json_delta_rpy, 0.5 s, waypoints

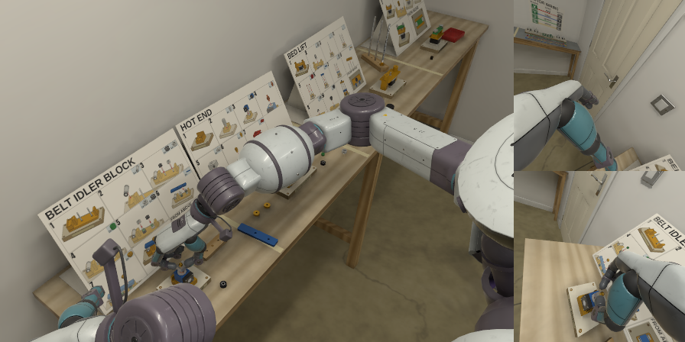R 757 -34 85, -1 -2 -100, 83 55 -2, 6, tips 24 39 133, 26 77 135, 9 54 93. L 697 343 424, 66 -44 -61, -42 -89 19, 119, tips 21 14 152, 30 -130 154, 6 -130 154. Base. Camera 294 543 1017, 31 -69 -65, -91 -41 0

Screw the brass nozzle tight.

{"right": {"position": {"x": 2.3, "y": 0.6, "z": 2.9}, "rotation": {"roll": 1.2, "pitch": -0.3, "yaw": 39.2}, "thumb": {"thumb_x": 0.1, "thumb_y": 0.1, "thumb_z": 0.0}, "index": {"index_x": -0.3, "index_y": -0.1, "index_z": -0.1}, "middle": {"middle_x": 0.0, "middle_y": 0.1, "middle_z": 0.2}}, "left": {"position": {"x": 0.1, "y": 0.2, "z": 0.5}}, "base": {"forward": 0.0, "left": -0.2, "turn_left": 0.0}}
